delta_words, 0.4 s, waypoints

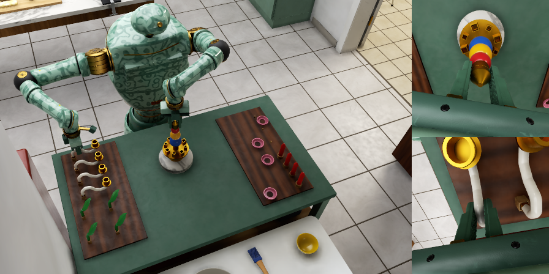R -499 1443 1066, -1 100 1, 38 1 -92, 13. L -72 1264 1076, 0 100 0, 99 0 12, 26. Base. Camera 1509, 3 78 63, 100 -4 0

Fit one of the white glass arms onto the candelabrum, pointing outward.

R up 18 tipaway 0 close 6 L right 0 tipaway 0 close 26 B500500500
